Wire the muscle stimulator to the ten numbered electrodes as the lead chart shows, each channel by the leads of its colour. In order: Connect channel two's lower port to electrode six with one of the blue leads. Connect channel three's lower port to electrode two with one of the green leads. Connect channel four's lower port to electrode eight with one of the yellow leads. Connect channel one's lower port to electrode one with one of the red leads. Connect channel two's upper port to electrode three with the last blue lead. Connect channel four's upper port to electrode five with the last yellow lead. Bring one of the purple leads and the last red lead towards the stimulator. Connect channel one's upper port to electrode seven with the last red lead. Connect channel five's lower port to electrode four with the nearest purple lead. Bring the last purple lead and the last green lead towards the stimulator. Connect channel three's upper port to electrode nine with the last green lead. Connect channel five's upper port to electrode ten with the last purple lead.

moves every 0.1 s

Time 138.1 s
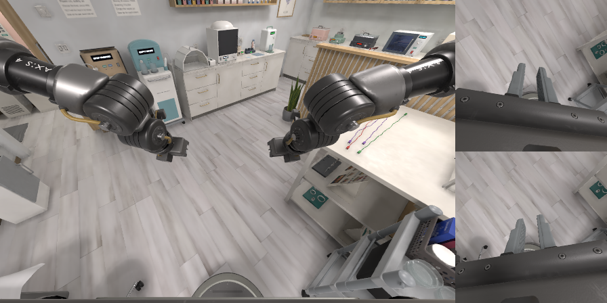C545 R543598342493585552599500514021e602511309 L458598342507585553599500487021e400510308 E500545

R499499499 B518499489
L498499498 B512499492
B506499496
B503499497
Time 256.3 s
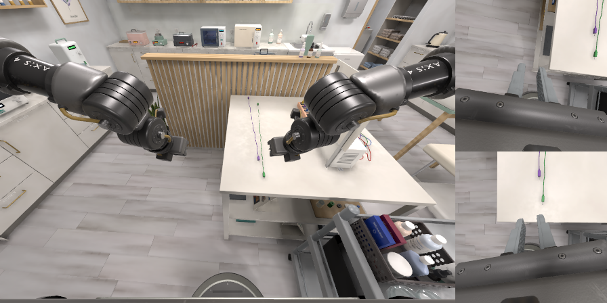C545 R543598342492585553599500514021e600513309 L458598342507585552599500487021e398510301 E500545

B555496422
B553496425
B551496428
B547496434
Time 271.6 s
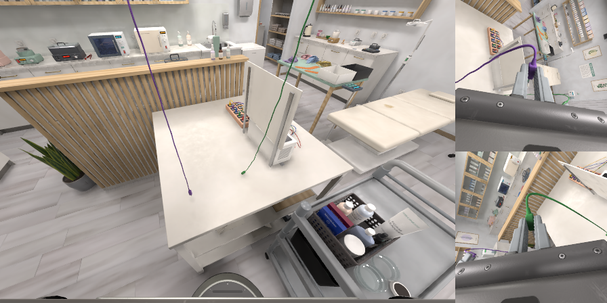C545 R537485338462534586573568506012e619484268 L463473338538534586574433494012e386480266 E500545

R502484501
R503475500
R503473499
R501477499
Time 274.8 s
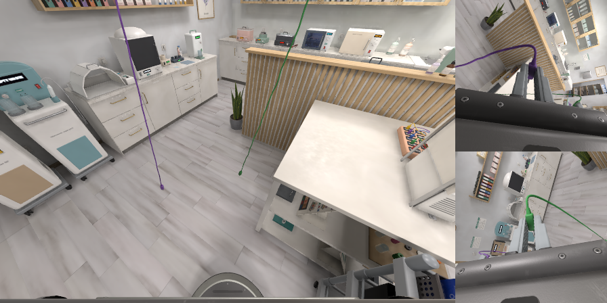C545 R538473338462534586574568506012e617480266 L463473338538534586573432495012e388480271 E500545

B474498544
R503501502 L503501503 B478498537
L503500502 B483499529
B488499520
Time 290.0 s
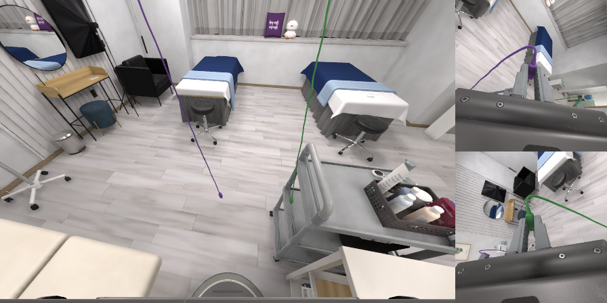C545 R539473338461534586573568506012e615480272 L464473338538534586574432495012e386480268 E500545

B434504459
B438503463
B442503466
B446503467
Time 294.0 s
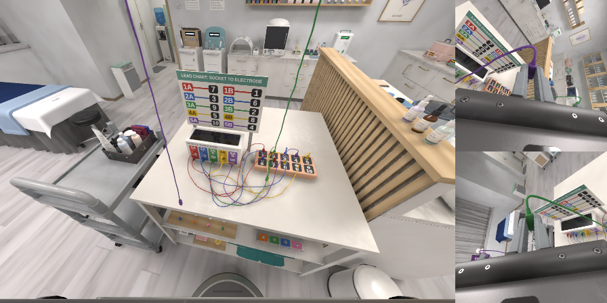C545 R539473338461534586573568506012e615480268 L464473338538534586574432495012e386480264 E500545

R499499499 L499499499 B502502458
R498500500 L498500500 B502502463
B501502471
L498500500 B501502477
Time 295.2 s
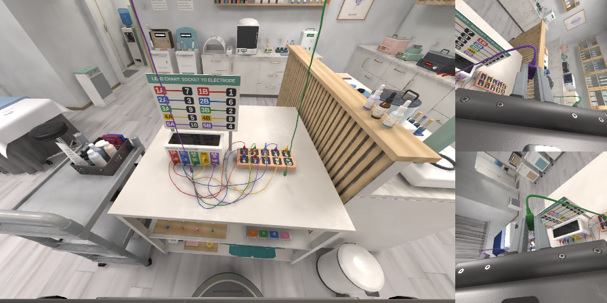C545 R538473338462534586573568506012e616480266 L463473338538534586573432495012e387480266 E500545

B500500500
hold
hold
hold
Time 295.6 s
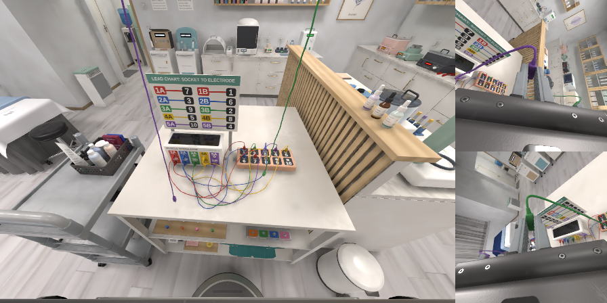C545 R538473338462534586573568506012e616480266 L463473338538534586573432495012e387480266 E500545

hold
hold
hold
hold
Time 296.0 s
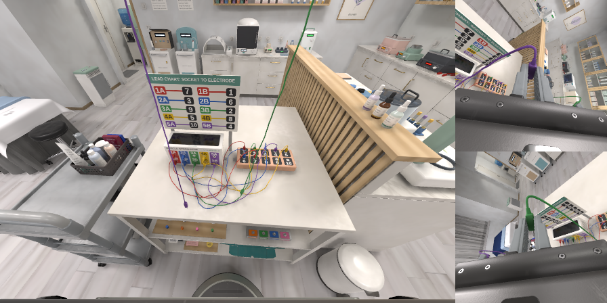C545 R538473338462534586573568506012e616480266 L463473338538534586573432495012e387480266 E500545

hold
hold
hold
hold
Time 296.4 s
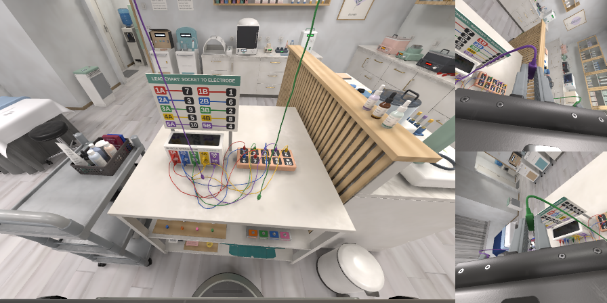C545 R538473338462534586573568506012e616480266 L463473338538534586573432495012e387480266 E500545

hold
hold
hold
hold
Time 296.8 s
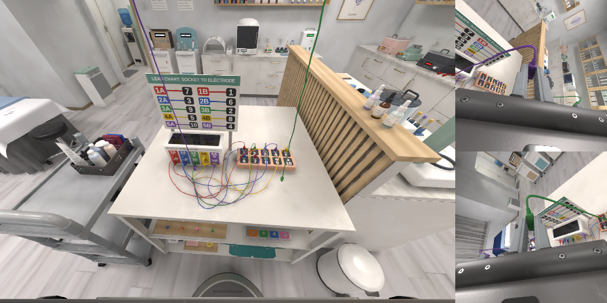C545 R538473338462534586573568506012e616480266 L463473338538534586573432495012e387480266 E500545

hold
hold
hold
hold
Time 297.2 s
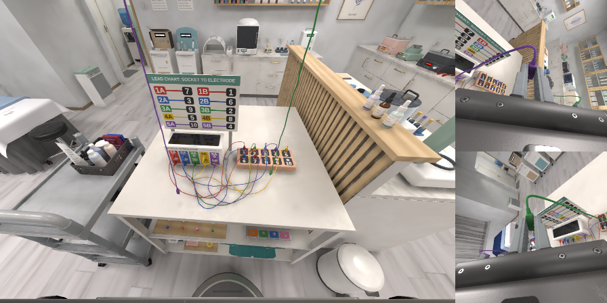C545 R538473338462534586573568506012e616480266 L463473338538534586573432495012e387480266 E500545

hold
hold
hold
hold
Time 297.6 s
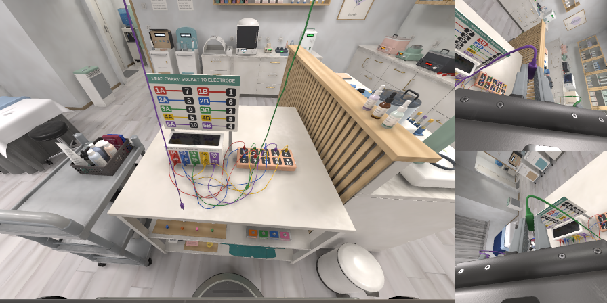C545 R538473338462534586573568506012e616480266 L463473338538534586573432495012e387480266 E500545

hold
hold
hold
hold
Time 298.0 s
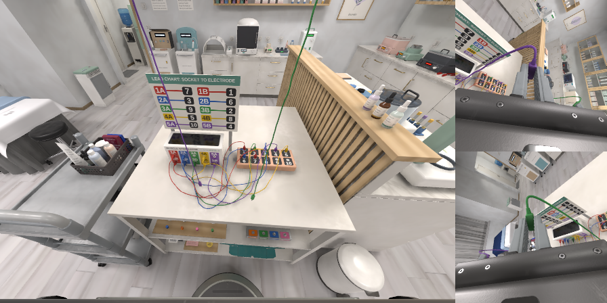C545 R538473338462534586573568506012e616480266 L463473338538534586573432495012e387480266 E500545

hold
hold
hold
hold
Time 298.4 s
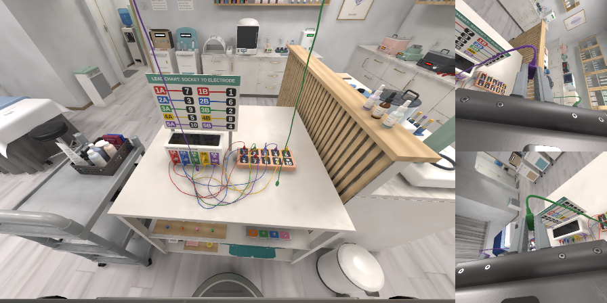C545 R538473338462534586573568506012e616480266 L463473338538534586573432495012e387480266 E500545

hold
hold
R507500499 L493501501500501500500
R515501499 L485501502500501501500
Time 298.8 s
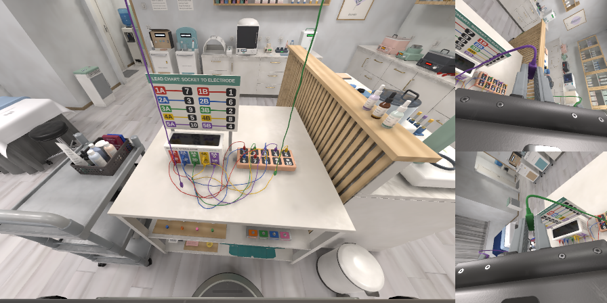C545 R540473338462534586573568506012e616480266 L461473339538534586573432494012e386480266 E500545

R522502499499499501500 L478502503500502501500
R527503498 L473503503500503501500
R534504498 L468504504500503502500
R539505498499500500500 L463504505500503502500
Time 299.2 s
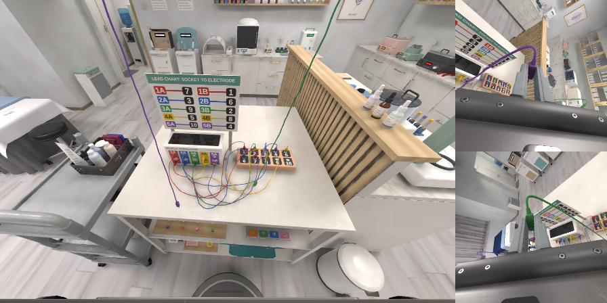C545 R553475337461535585573568506012e625486264 L449475340541535584575434491012e378486265 E500545

R544505498498499501500 L458504505500504502500
R549505497498499501500e527522486 L453505506500505503500
R553505497498499501500e527523484 L449505507500505503500
R555505497498499501500e524523485 L446505507501505503500
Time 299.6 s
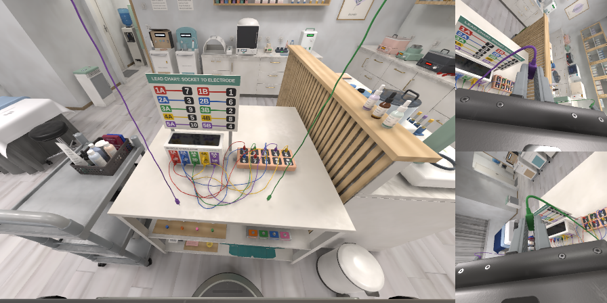C545 R574477336459537583572570505012e636496259 L429477343545537581576437486012e367496263 E500545

R557506497498499501500e522522486 L445506507501505503500
R557506497498499500500 L444506507500505503500
R556506498498499500500e515515484 L446506508500505503500
R555507498498500501500e512512483 L447506507500504503500e494505491
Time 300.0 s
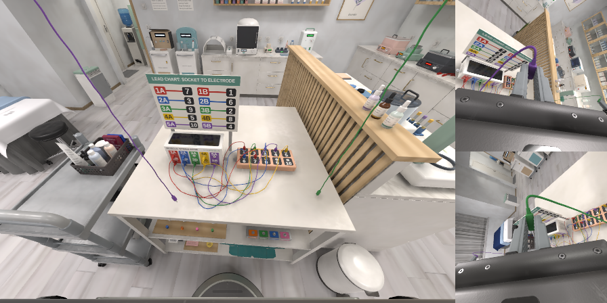C545 R597480335457539581571570504012e644504253 L406480346550538578578440479012e360503259 E500545

R552505497498500501500e508509486 L450506507500504503500e497498488
R547505497e505505491 L455504505500504503500e502494492
R541504498499500500500e503501490 L461503505501503502500e505491496
R535504499499500501500e500498489 L466503505500503502500e507490499
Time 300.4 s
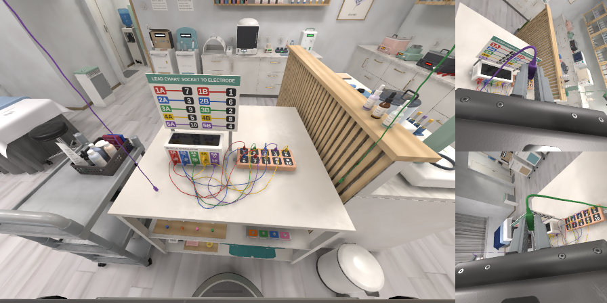C545 R616482334455540580570571503012e647507248 L388481348553540575578443475012e360501256 E500545

R530503499499500501500e500496491 L471503505500502502500
R524502499499500500500e498495493 L477504503500502502500
R514501499e498496496 L493511501
L509517499
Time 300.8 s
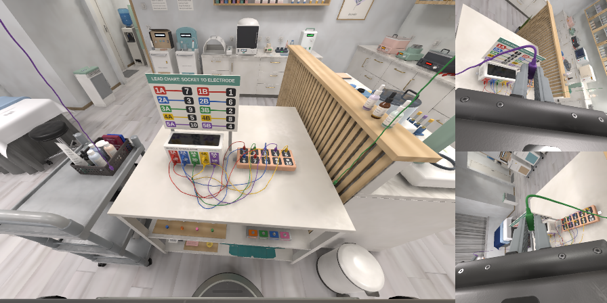C545 R625483334455540580570572503012e646505245 L382485349554541573579445473012e362499257 E500545

R499499499500500500500 L522521497
R498499500 L532521495
L544518493
L554514492
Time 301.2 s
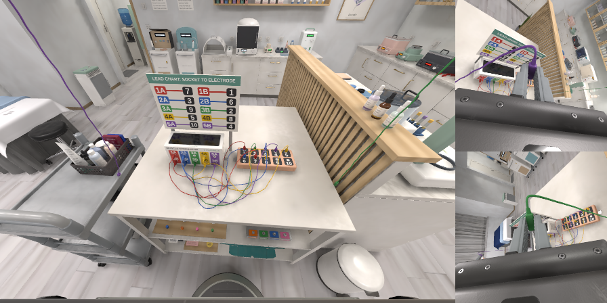C545 R625483334455541580570572503012e647505245 L397493347554541574579445473012e355511255 E500545

L559512492
L559513492e499504503
L556517492498499499500
L554521492495498498500
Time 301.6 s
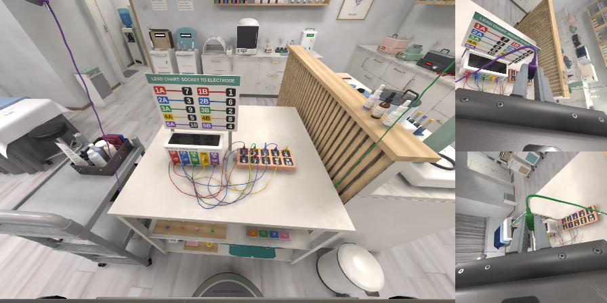C545 R625483334455540580570572503012e646505245 L420499344553542574579444476012e354513257 E500545

L553524492492497497500
L551526493490497497500
L551529494489496497500e517483517
L551530494488495497500e520480518
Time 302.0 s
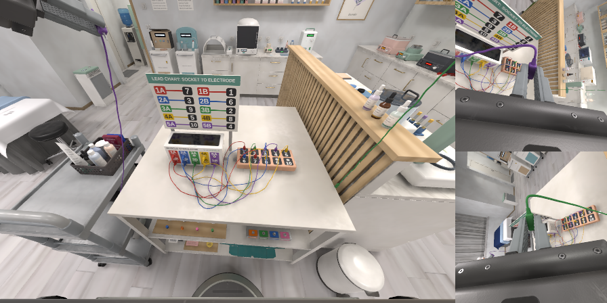C545 R625483334455541580570572503012e646505245 L442511342551550570577438489012e359507264 E500545

L550531493487495496500
L549532492487495496500
L548532493487494496500
L547533494486494496500
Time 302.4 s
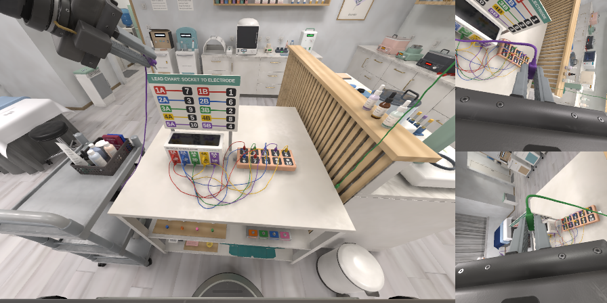C545 R625483334455540580570572503012e647505245 L462524339548560564574433508012e371499274 E500545

L548533494485494496500e537482527
L548532494485494495500
L549532493484493495500
R500500499 L549533492484493495500
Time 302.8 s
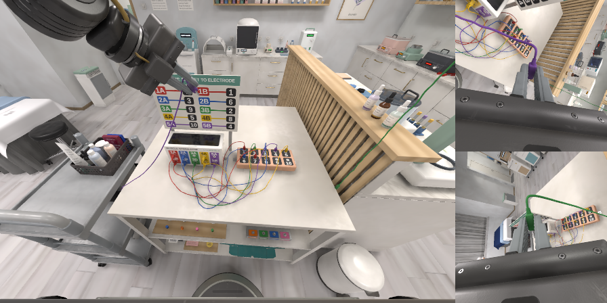C545 R625483334455540580570572503012e646505245 L483538336547570553567432530012e387493287 E500545

L548533493484493495500
L547533494484494495500e544501528
L546534494484494495500
L546535493484493495500
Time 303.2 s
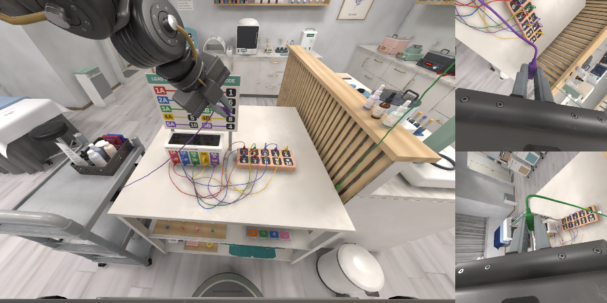C545 R625483334455540580570572503012e647505245 L503553334547578541559438551012e406494299 E500545

L545537493484493495500
L544539494484493495500
L542541495484493495500
L539541495484493495500e535528522
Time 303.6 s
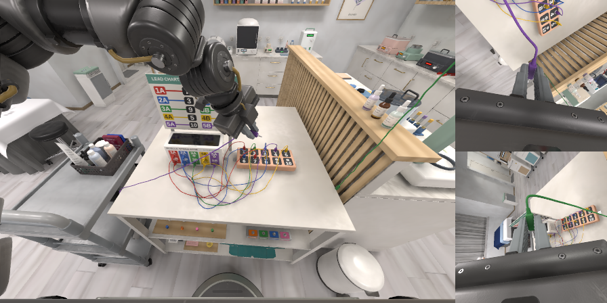C545 R625483334455540580570572503012e646505245 L521569331549583526549449571012e423503311 E500545

L536544494484493495500e532532521
L534545494484493495500e529536520
L532547495485494495500
L530548496486494495500
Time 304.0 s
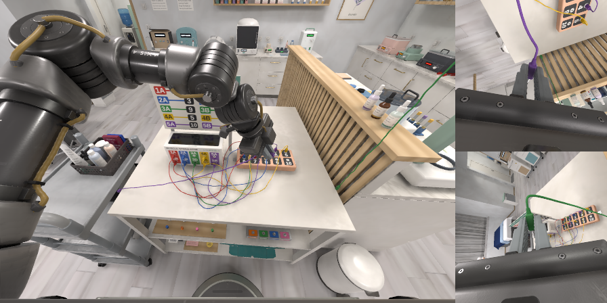C545 R625483334455540580570572503012e646505245 L535589329553584512538464585012e436517319 E500545

L528550497486494496500
L527550497486494496500
L527551496487494496500
L526551496488494496500e520547505
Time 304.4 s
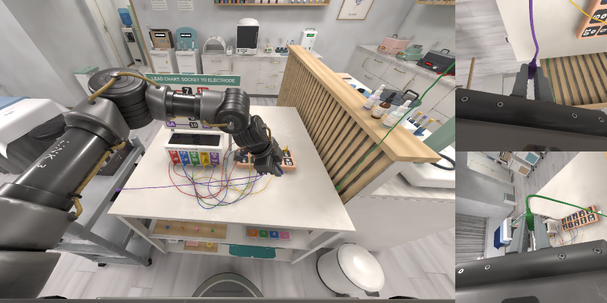C545 R625483334455541580570572503012e646505245 L547610328557582500529480594012e446538324 E500545

L524551497489494496500e518546502
L523551497489495496500e518549500
L523551497490495496500e520549497
L524551496491496496500e520548493
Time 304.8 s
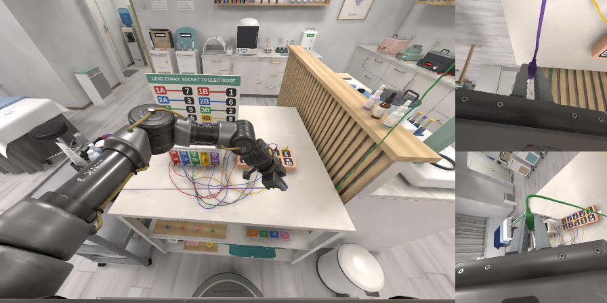C545 R625483334455541580570572503012e647505245 L557632327560579492521495598012e455558324 E500545

L525551496493497496500e523545490
L526552495495498497500e525543486
L523552496e527537484
L518548497e526532483
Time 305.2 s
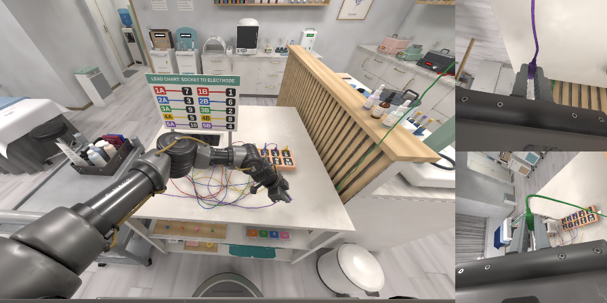C545 R625483334455540580569572503012e646505245 L566654325563577488519500598012e464575319 E500545

L513541498
L510534499
L507526500
L506518500
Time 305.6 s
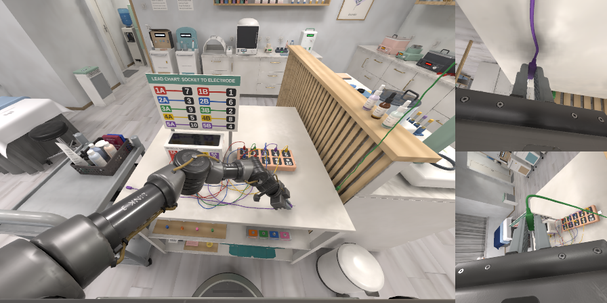C545 R625483334455541580570572503012e647505245 L571668325563577488519500598012e474585312 E500545

L503510500
hold
hold
hold
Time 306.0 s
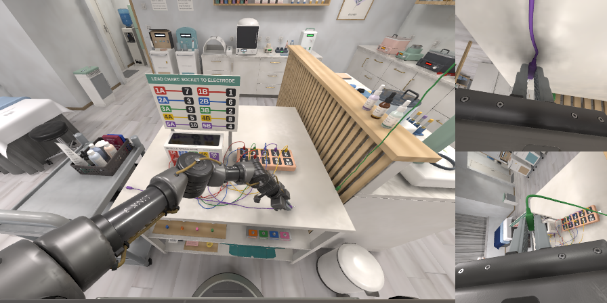C545 R625483334455540580570572503012e646505245 L571669325563577488518500598012e476587311 E500545

hold
hold
hold
hold
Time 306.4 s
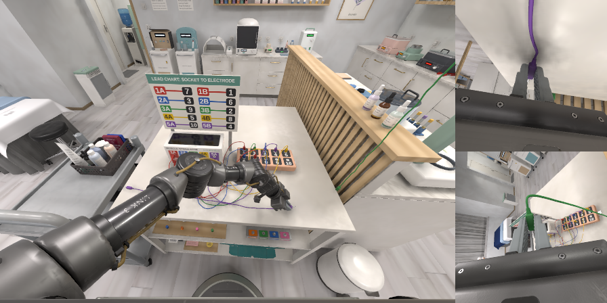C545 R625483334455540580570572503012e646505245 L571669325563577488518500598012e475587311 E500545

hold
hold
hold
hold
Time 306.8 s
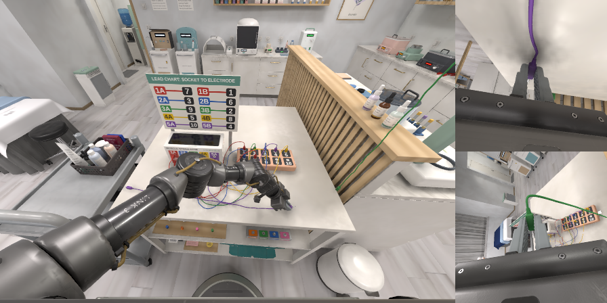C545 R625483334455540580570572503012e647505245 L571669325563577488518500598012e476587311 E500545

hold
hold
L500500499500500500510
L500500499500500500509
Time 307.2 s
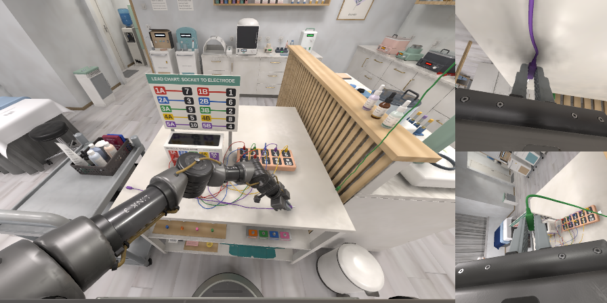C545 R625483334455540580570572503012e646505245 L571669325563577488518500598020e475587311 E500545

hold
L500500500
hold
R496505500 L495494501
R490513500 L488485502
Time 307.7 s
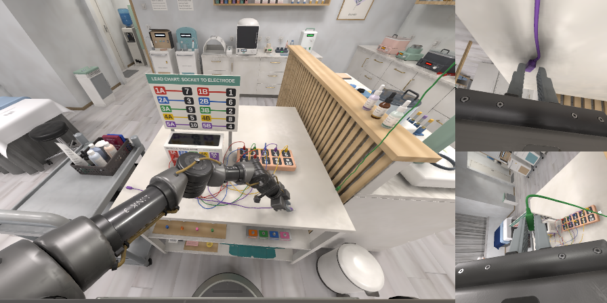C545 R624484334455540580570572503012e647506245 L571668325563577488518500598021e475587311 E500545

R480519500 L478475505
R470520500 L470468505
R460519500 L463464505500500501500e459471523
R451515500 L459464504500500504500
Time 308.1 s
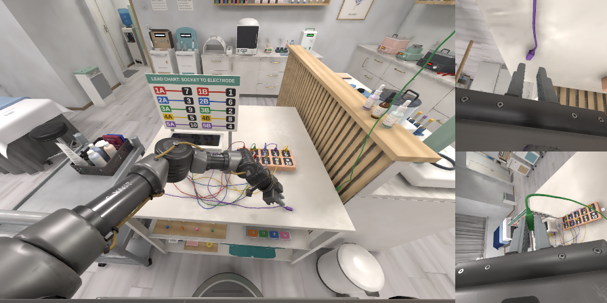C545 R613492334456540580570572503012e651514245 L559656327563577489518499598021e460578320 E500545

R445513499 L455465503500500506500
R444512499 L454466501500499506500
R445514499499499501500 L453468500500499507500
R447517500497500501500 L452471499500500508500e468464507
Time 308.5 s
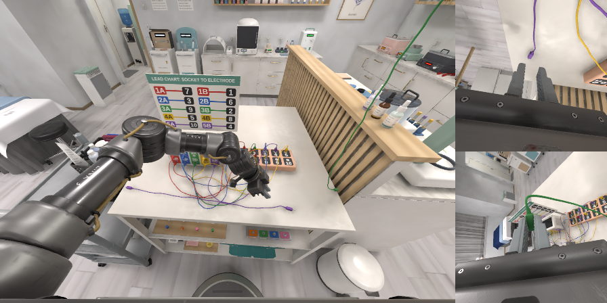C545 R591497334455541580570572502012e651514248 L541642328556582491517500599021e444565325 E500545

R447521500495501502500 L451472500500500508500
R448524499493502503500 L449474500501499509500
R449526499491502504500 L447477500501499509500
R450528500490502504500 L445480500501499510500
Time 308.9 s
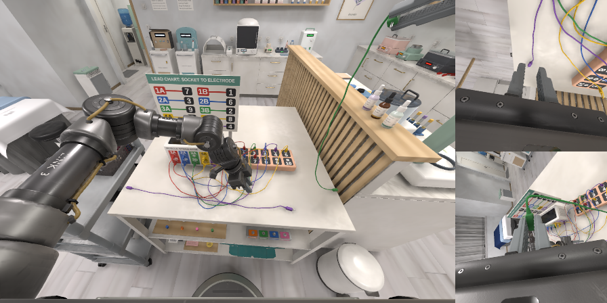C545 R569507334456546577567574493012e645507256 L520631328546589493515500599021e429551326 E500545

R451529500489503504500e478477522 L444484501500499510500e469470495
R452530500489503504500e475477522 L444486502500499510500
R452532500488503505500e472478526 L442487503501499511500
R452531500488503505500e470480528 L443488503501499511500
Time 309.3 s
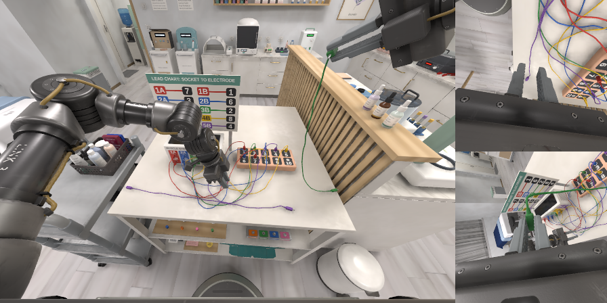C545 R549520334456556571561576478012e635498265 L497625328533594495514501599021e416539323 E500545

R452531500487504505500 L442489504501499511500
R452531500487504505500 L442490503500499511500
R451530499487504506500 L441490504500499511500
R451529500487504506500 L442492504501499511500
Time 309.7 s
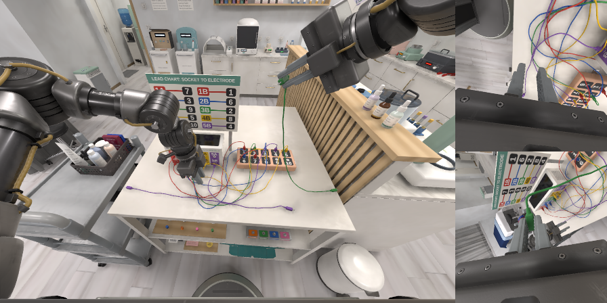C545 R528533334455565562554575461012e619491279 L473620329519598496512501599021e403531318 E500545

R452529500486504506500e458492531 L442493504501499511500e476483485
R451530500486504506500e457496530 L442493504501499511500e477483485
R452529499486504506500e458501530 L442493504501499511500
R452530499486504506500e458507531 L442494504501499511500
